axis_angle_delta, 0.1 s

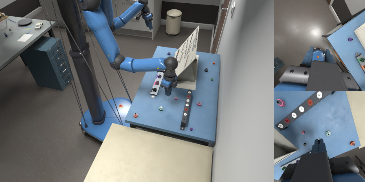R 488 -347 170, 1 0 -100, -60 -80 0, 5. L 377 378 228, 22 12 -97, 48 -88 0, 40. Base. Camera 370 -1219 1067, -6 70 -71, 100 4 -4

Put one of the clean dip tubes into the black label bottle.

right position: -2.7 4.5 -0.1; rotation: 0.05 0.05 1.00 7.5; gripper: 0.0
left position: 0.0 0.0 0.0
base: 0.0 0.0 0.0
